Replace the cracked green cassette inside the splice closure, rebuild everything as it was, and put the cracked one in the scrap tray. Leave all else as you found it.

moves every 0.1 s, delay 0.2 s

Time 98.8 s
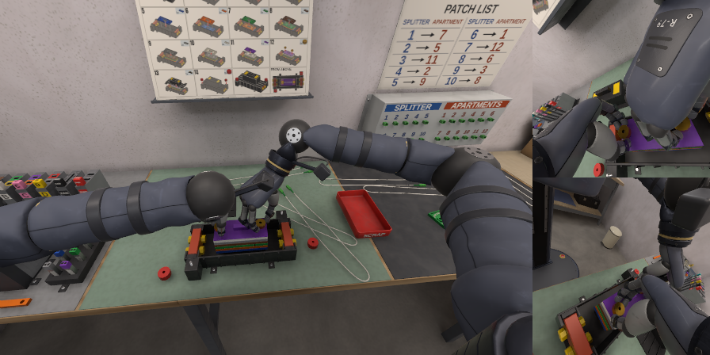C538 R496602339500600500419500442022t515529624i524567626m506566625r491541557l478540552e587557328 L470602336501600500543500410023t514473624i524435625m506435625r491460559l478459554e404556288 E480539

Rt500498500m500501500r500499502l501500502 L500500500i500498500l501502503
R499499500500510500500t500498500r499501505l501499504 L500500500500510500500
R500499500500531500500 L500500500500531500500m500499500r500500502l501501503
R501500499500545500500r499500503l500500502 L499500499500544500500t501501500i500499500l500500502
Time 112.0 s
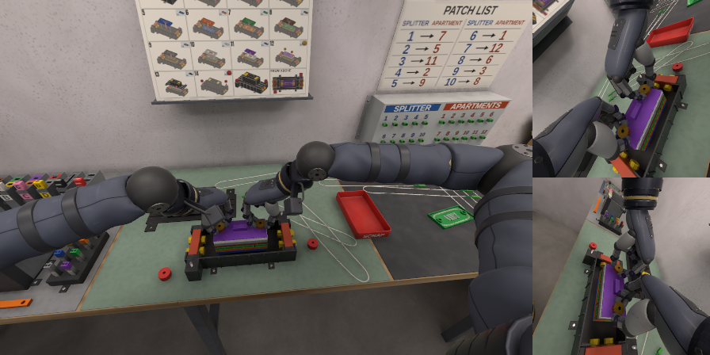C538 R496603338500600500403500523017t516532624i524563626m507564625r490540559l479540553e598552321 L470603336500600500461500408016t515468623i524438626m506437625r491460559l479461554e388559276 E480539

R500500501499453500500r499501499l500501499 L500500500500454500500t502488496i498508497m499507497
R500500500499453500500t500510497i499492498m500494498r500501499 L500500500500454500500t501494499i499505499m500504499r500499499e534499523
R500500500499470501500t500503499i500498499m500498499r500501500 L500500500500470500500t500498500i500501500m500501500r501500501l500501501
R501500500500488500500t500499500i500501500m500501500r500499501l500499501 L500499500500488501500t500501500i500499500m501499500r501501501l500501501
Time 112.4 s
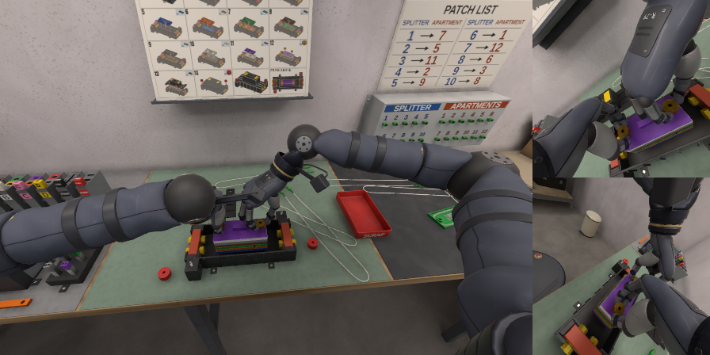C538 R496602339500600500409500458016t516532624i524563626m506563625r490541557l478541552e592557325 L470603336501600500526500403016t515469623i524438625m506437625r490460557l479460552e398559284 E480539

Rt500498500i500503500m500503500 L500500499t501501500i500497500m500497500r500501501
R500500500500499500500t500497500i500504500m500503500 Lt501502500i500496500m500496500
Rt500496500i500504500m500504500 L500500500499500500500t500503500i500496500m500496500
Rt500497500 Li500497500
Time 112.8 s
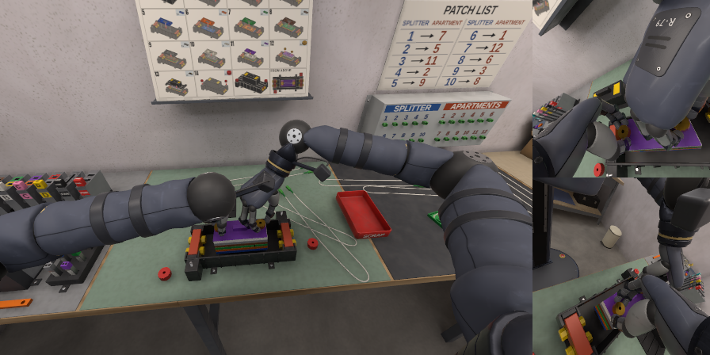C538 R496603339500600500419500442021t515530624i524565626m506566625r490540558l478540552e587559328 L470603336500600501543500410021t515471624i525436626m507435625r491460558l478461552e404559288 E480539

Rt500498500r500500502l501500502 Li500496500r500500502l501500502
R500500499500505500500t500498500l500500502 L500500499500505500500t500501500i499498500l501501502
R500500499500525500500r500501505l501499505 L499500499500525500500r500499505l500500505
R500500499500543500500i499500500m501500500r500500504 L499500500500543500500t500501501r500500504l500500503e466499478
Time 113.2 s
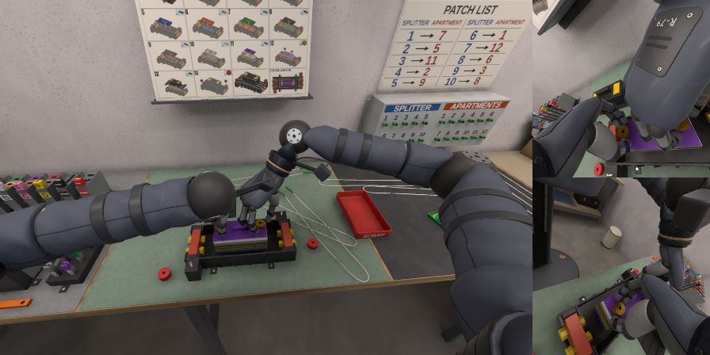C538 R496603339500600500418500442027t515526624i524569626m506569625r490540559l478540553e587559328 L471603336500600500543500409027t515473624i525432626m507431625r491460559l479461553e404559288 E480539

R500499499500546500500r500499503l501499504 L499499499501546499500
R500499498500543500500r500500502l500500502 L499499499501544499500t500501500r499500502l500500502
R500500499500542500500r500500502l500500502 L499500500500543500500r499500502
R500500500500541500500 L500500501500542500500e485494487
